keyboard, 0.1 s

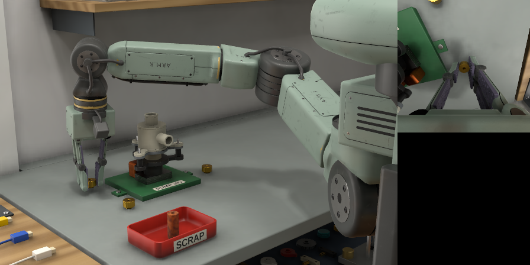R -221 413 1148, -7 100 7, -91 -3 -42, 20. Camera 444, 0 27 96, 100 1 0

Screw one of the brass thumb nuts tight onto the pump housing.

> d7 r18 w6 x8
